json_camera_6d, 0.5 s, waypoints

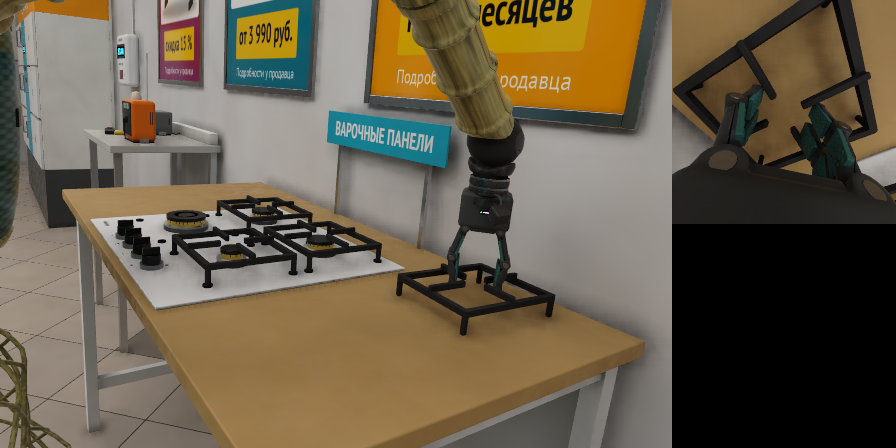R 239 89 903, -7 97 25, -96 -13 25, 61. Base. Camera 344, 7 -97 -24
{"arm": {"position": [0.239, 0.089, 0.903], "rotation": [-0.273, 0.221, -0.936, -0.960, -0.132, 0.249], "gripper": 0.061}, "base": [0.000, 0.000, 0.000]}

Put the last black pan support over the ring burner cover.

{"arm": {"position": [0.212, 0.023, 0.906], "rotation": [-0.280, 0.217, -0.935, -0.957, -0.135, 0.255], "gripper": 0.051}, "base": [0.000, 0.000, 0.001]}
